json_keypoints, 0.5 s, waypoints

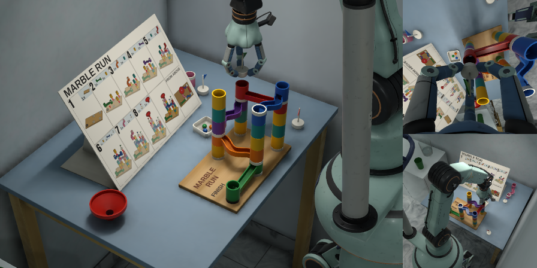R 361 -54 227, 0 0 -100, -70 71 0, 28, tips 0 -22 144, 19 11 144, -19 11 144. Base. Camera -413 1120 1202, 47 -60 -65, -80 -61 -1
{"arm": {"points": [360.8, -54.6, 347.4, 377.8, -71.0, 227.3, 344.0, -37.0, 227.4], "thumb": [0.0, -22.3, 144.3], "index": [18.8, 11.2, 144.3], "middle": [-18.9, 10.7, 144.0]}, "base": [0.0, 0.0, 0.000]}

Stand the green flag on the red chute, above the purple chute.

{"arm": {"points": [359.1, -52.6, 323.9, 371.1, -67.5, 204.3, 347.9, -44.1, 203.6], "thumb": [0.0, 2.2, 131.0], "index": [-12.5, -7.6, 120.9], "middle": [11.9, -6.8, 121.7]}, "base": [-0.2, -0.1, 0.000]}
